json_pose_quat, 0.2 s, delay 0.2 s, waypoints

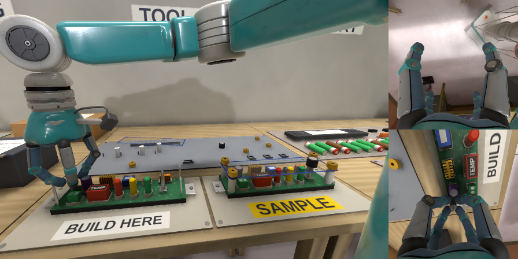R 484 -95 890, 1 1 -100, 6 100 1, 16, tips 0 -15 122, 15 0 122, 0 14 122, -14 0 123. L 311 398 1148, 0 0 -100, 0 -100 0, 126, tips 0 73 123, 73 0 123, 0 -73 123, -73 0 123. Base. Head -46 17. Camera 142 -67 1060, 67 -69 -29, -72 -70 0
{"right": {"position": [0.484, -0.095, 0.890], "rotation": [0.003, 0.029, 1.000, 0.004], "gripper": 0.016, "thumb": [0.000, -0.015, 0.122], "index": [0.015, 0.000, 0.122], "middle": [0.000, 0.014, 0.122], "ring": [-0.014, 0.000, 0.123]}, "left": {"position": [0.311, 0.398, 1.148], "rotation": [0.000, -1.000, 0.001, 0.001], "gripper": 0.126, "thumb": [0.000, 0.073, 0.123], "index": [0.073, 0.000, 0.123], "middle": [0.000, -0.073, 0.123], "ring": [-0.073, 0.000, 0.123]}, "base": [0.000, 0.000, 0.000], "head": [-0.799, 0.297]}

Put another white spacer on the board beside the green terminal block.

{"right": {"position": [0.491, -0.103, 0.920], "rotation": [0.004, 0.028, 1.000, 0.004], "gripper": 0.021, "thumb": [0.000, -0.017, 0.123], "index": [0.017, 0.000, 0.123], "middle": [0.000, 0.016, 0.122], "ring": [-0.016, 0.000, 0.123]}, "left": {"position": [0.312, 0.398, 1.149]}, "head": [-0.792, 0.296]}
